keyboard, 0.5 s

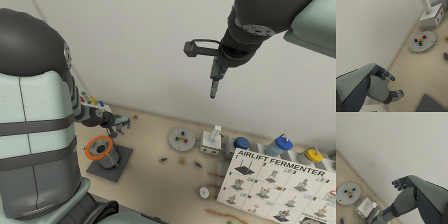R 134 205 301, 0 100 0, 27 0 96, 81, tips 13 -10 103, 18 89 104, 3 90 105, -11 90 102. L -212 499 344, -2 100 -4, -48 -5 -88, 17, tips 13 -19 104, 13 -60 105, 6 -37 62, -8 -34 55. Base. Camera 717, 0 73 68, 100 0 0

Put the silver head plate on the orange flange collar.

L> d115 f34 w11 k1 e36 j1 x1
